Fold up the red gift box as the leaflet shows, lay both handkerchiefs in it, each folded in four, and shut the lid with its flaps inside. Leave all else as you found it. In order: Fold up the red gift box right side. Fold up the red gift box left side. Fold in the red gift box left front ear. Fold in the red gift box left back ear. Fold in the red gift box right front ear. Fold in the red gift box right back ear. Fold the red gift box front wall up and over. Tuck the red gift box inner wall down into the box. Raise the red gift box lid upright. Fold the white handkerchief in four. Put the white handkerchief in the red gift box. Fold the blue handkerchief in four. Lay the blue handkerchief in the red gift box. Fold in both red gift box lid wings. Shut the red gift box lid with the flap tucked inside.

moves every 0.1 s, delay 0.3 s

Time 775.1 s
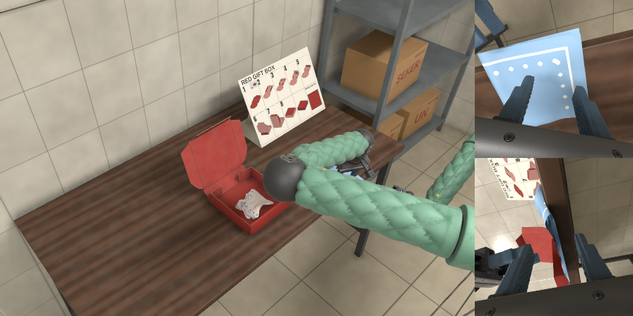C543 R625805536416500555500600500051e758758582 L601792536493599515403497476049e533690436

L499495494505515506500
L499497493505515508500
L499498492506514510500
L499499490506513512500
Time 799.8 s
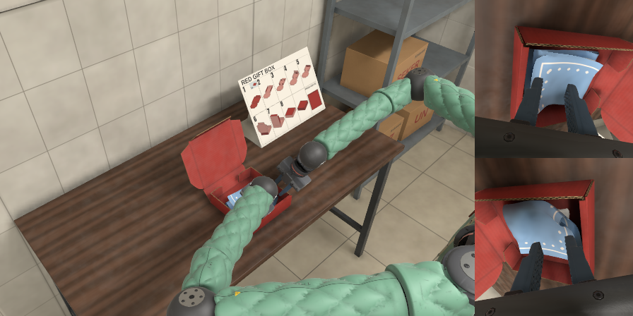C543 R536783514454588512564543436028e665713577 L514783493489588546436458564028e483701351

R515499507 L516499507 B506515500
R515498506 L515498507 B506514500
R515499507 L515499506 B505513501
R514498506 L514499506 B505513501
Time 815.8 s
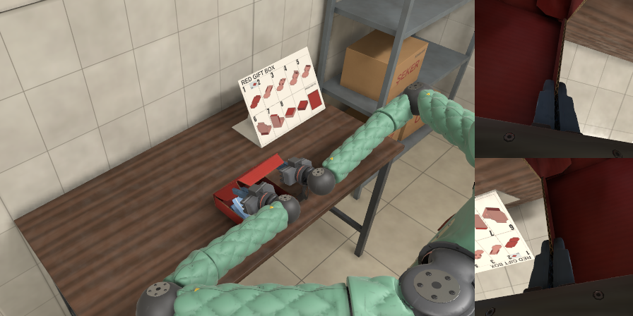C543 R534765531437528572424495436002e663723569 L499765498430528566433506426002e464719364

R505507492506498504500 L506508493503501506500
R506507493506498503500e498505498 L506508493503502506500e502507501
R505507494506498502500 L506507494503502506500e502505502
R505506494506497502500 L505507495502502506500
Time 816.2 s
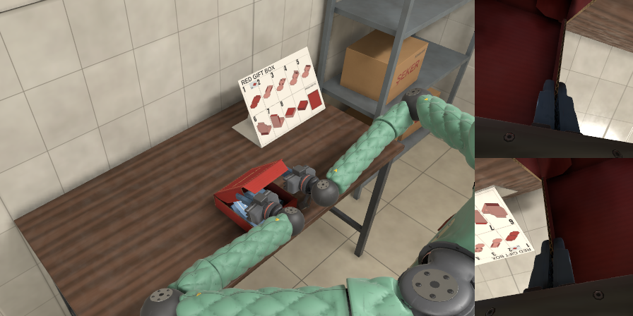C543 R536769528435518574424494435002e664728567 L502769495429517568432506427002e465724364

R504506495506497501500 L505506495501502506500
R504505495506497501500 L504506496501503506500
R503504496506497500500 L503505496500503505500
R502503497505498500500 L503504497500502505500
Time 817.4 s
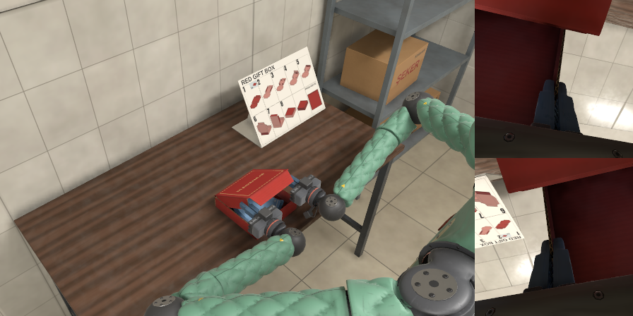C543 R540774525430501571429502430002e665731566 L505774491432501573427498432002e466728361

R500499500
hold
hold
hold
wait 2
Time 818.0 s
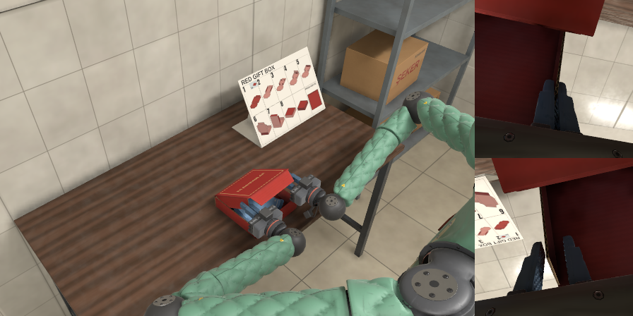C543 R540774524429502570430503429024e665731566 L505774491432501573427497432002e466728362

R500499500
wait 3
R503499496
R507499493
R511498489e499502499
R514498486e499503499
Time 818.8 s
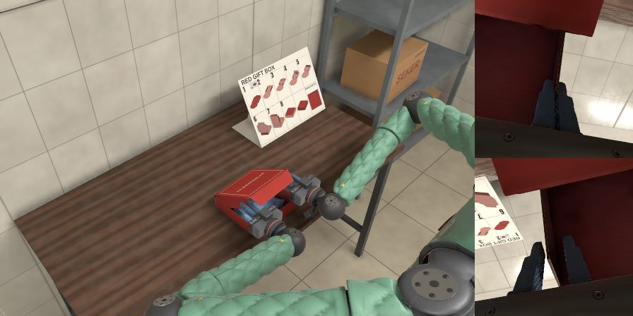C543 R540774525429502570430503429024e665731566 L505774491432501573427497432002e466728362

R516498483e500505498
R519499484e504505499
R526496496e518499501
R531496509500500500503e531492504
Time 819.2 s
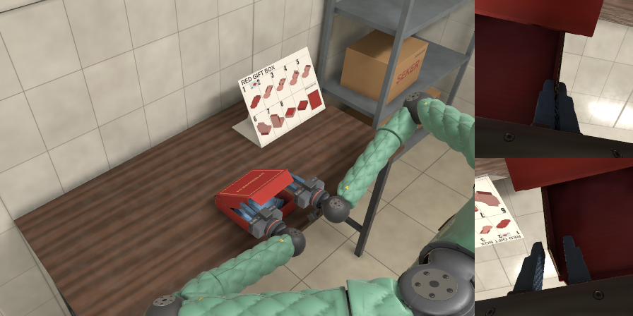C543 R543774521429502570430503429024e666731566 L505774491432501573427497432002e466728362

R525495512500499496500e530485506
R514496508500497492504e520482506
R506495505499495489500
R504495504499495487503
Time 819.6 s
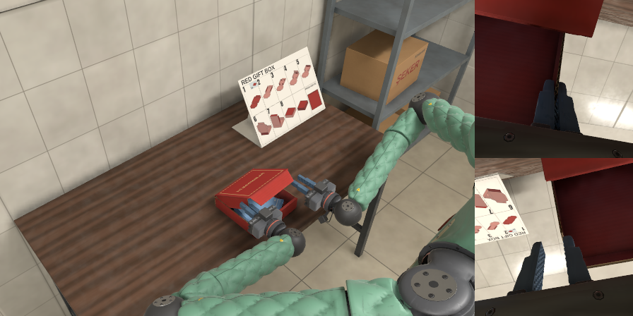C543 R553773519429502570430503429024e673731567 L505774491432501573427497432002e466728362

R504494504499495486500
R503494505499495486503 L500499499
R502493505499494486500e510473505
R502494505498494486503e508472504
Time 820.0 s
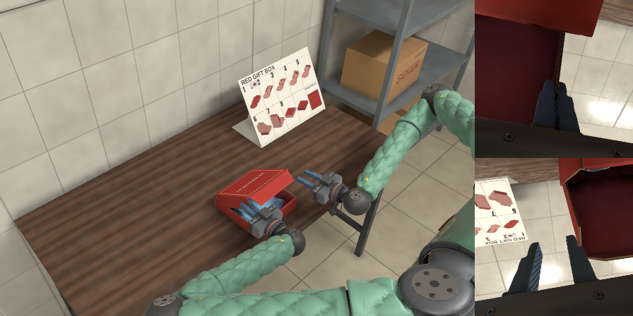C543 R557772522426513566435512425031e682723569 L505774491432501573427497432002e466728362

R501493505498494485500e506472503
R501493505499495485503e506473504
R500492505499494485500e504472503
R500493505499494485503
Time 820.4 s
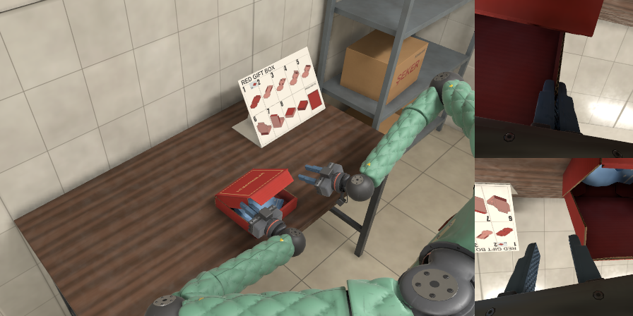C543 R558770525425529560445523420037e687712571 L505774491432501573427497432002e466728362

R499493505498494485500
R499493506498494484503
R498493506499494484500
R498493505499494484503
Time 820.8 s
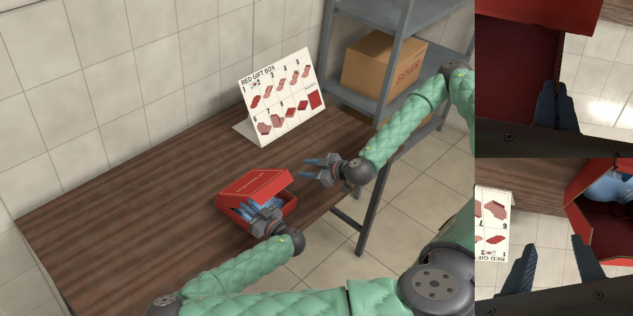C543 R558768527429546553457532415043e690701573 L505774491432501573427497432002e466728362

R497493505499494484500e489469501
R496493505498494484503
R496493505498494484500
R497494505499494484503
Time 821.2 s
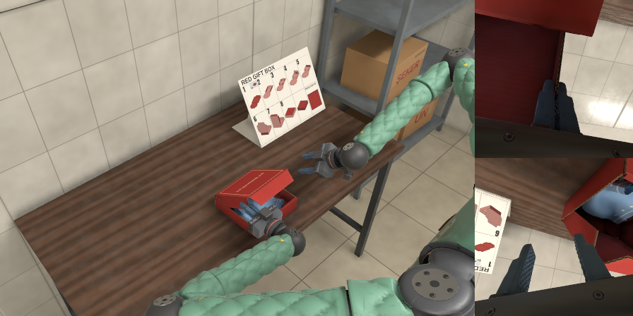C543 R558765530437562546473538412049e690690573 L505774491432501573427497432002e466728362

R496494506499494483500
R495496505498494484507
R492496505495493486500
R489497506492491488506e486483498
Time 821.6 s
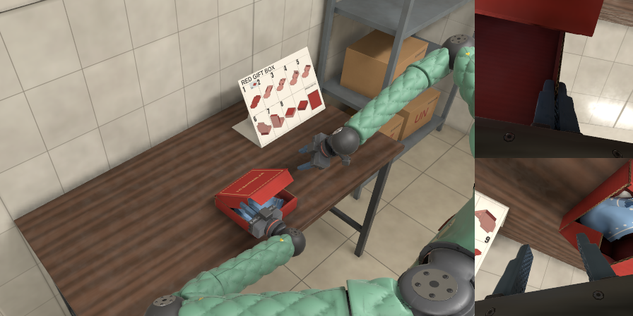C543 R556763533449576540490541409055e686678573 L505774491432501573427497432002e466728362

R484496506491490490500e481484497
R480495507491490490506e476486497
R475495506491490490500e471493498
R472495507491490490506e468497498
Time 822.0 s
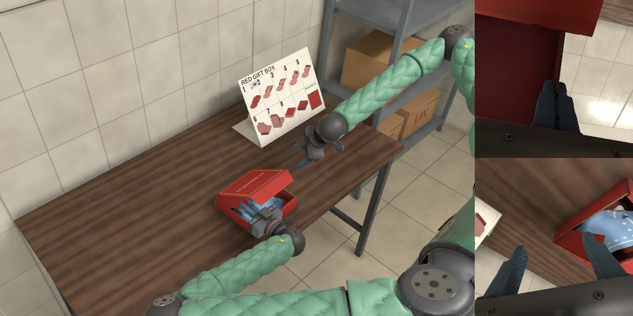C543 R553762536462588529508535407068e680670572 L505774491432501573427497432002e466728362

R471496506491490489500e461500497
R471497506491491489507e461503497
R470496504491491490500e458507496
R472497502491491490506e457510495
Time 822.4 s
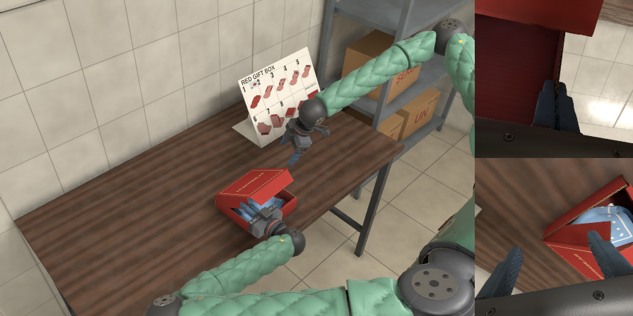C543 R543761539472595513526520406080e671665571 L505774491432501573427497432002e466728362

R473497500491491490500e457512494
R475498499492491491504e457513493
R478500496492491491500
R480500494492491491500
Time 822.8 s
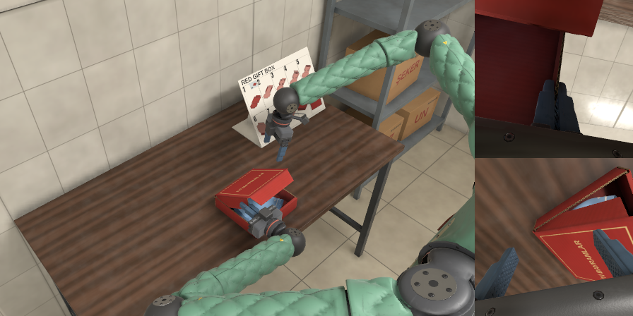C543 R531760541486599497540503408093e656666569 L505774491432501573427497432002e466728362

R481505492492491491500
R480510490492491491505
R479516487492491491500e452525485
R479519486492492491500e450525482
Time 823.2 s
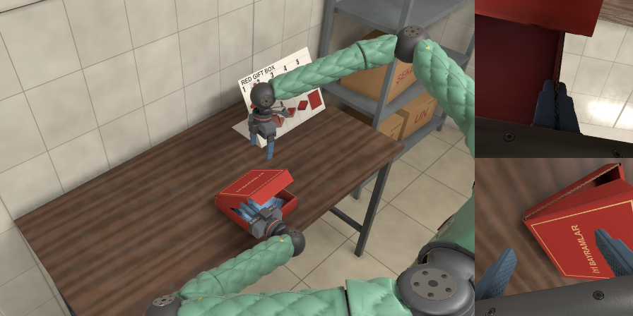C543 R521760540501599484551486415097e641670566 L505774491432501573427497432002e466728362

R480521486493492492500
R480522485493492492505
R481523484493493492500
R483521484494493493500
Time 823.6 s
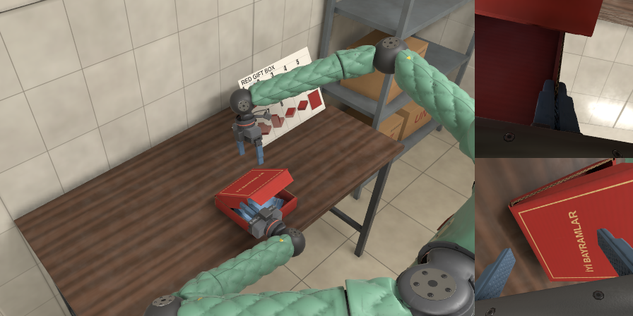C543 R512767536517595473558469425102e625677561 L505774491432501573427497432002e466728362

R490513490496496496500
R497504496
R502499500500500500500
hold
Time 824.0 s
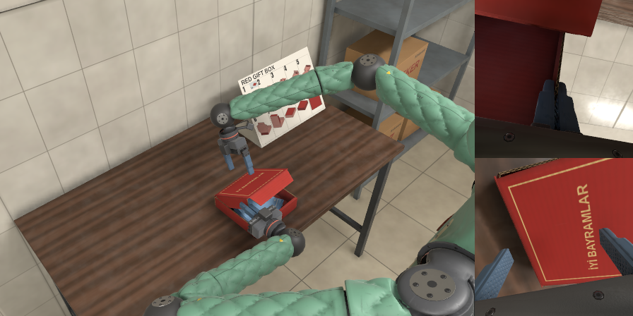C543 R504776529531589467561455435107e608688553 L505774491432501573427497432002e466728362

R502499500
R503503499e492506495
R504507498e492507495
R505508497
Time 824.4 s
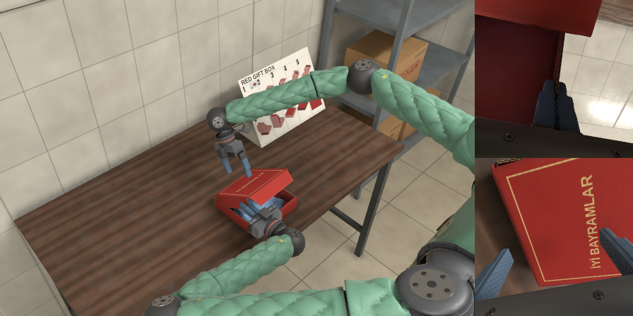C543 R503778528532588466561453437107e607690552 L505774491432501573427497432002e466728362

R504507497
R504506498
R503504498
R503502498
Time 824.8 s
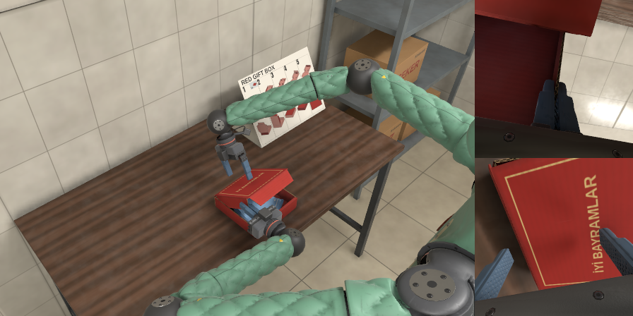C543 R503780527533588466561453436107e606690552 L505774491432501573427497432002e466728362

R502500499
hold
hold
L501499500500500499522
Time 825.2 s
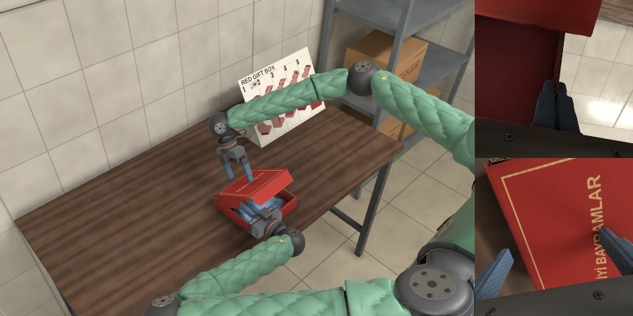C543 R504783527533588466561453436107e607691552 L505774491432501573427497432002e466728362

hold
hold
R502499500
hold
L504498497e500498503
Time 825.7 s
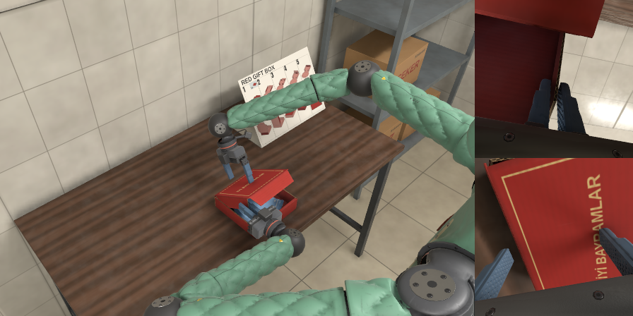C543 R504783527533588466561453437107e607691552 L505774491432501574426497432021e466728361

L508498494
L512498489
L516499484e501505497
L519498480e501505496
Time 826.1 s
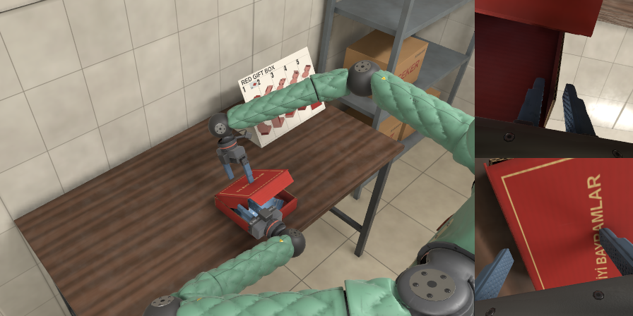C543 R504783527533588466561453436107e607691552 L505774490432501574426498432024e466728361

L521498479e502506497
L518498483e502506498
L515498488e502505500
L512498492
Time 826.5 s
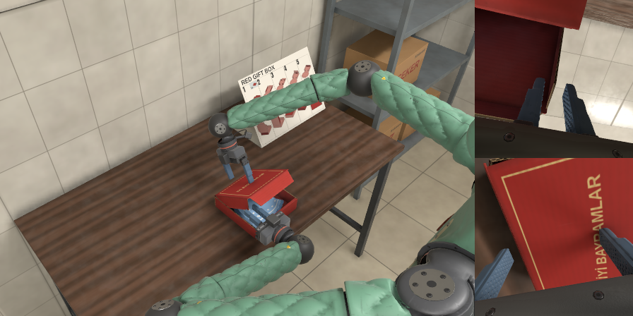C543 R504783527533588466561453436107e607691552 L512774484432502574426498432024e466729360

L512499493
R502500499 L512499494
L513499494
R503502498 L515499495501499500500e503506509
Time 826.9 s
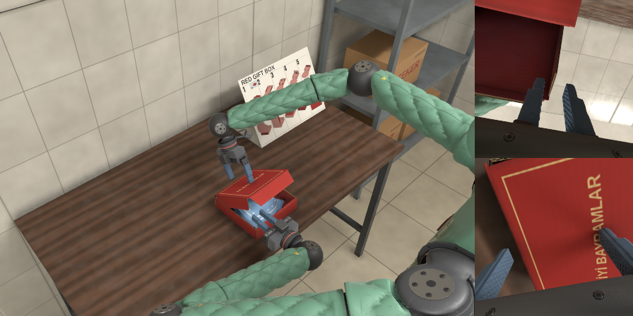C543 R504783527533588466561453436107e607691552 L517774479432502574426498432024e467731359

R503503498 L517500497
R504504498 L518500500501499500500
R503503498 L518500501501499500500
R503504498 L517500503502499500500
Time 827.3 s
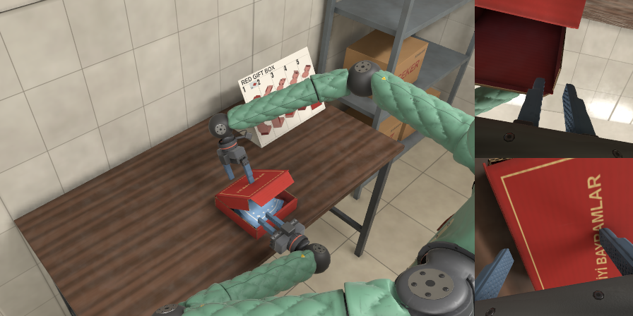C543 R505784526533588466561453437107e607692552 L522774476432501573427498432024e468734360

R503505498 L515500506e505509516
R503505498 L513499508e504505517
R503504498 L511498509e505504516
R503504498 L511498510e505505514
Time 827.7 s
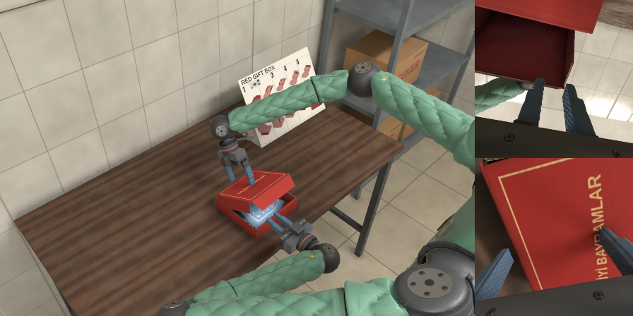C543 R506785525533588466561452437108e607692552 L529775477431500572428500431024e470739365

R503505497 L511498510e506506514
R503504498 L511499510e506509511
R503504498 L511499510e507513507
L510499510e508516503
